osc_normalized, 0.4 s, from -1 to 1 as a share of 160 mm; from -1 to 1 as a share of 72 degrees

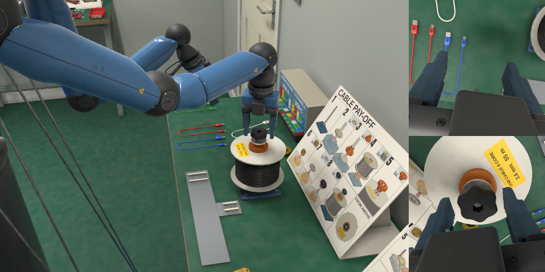R 595 94 1001, 0 0 -100, -91 41 0, 62. L 494 308 1019, 42 0 -91, 0 -100 0, 70. Base. Camera 325 -858 1630, 10 83 -54, 99 -14 -4

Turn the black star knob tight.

[0.000, 0.004, -0.023, 0.001, -0.001, 0.254, -0.33, 0.000, 0.000, 0.000, 0.000, 0.000, 0.000, -0.48, 0.000, 0.000, 0.000]
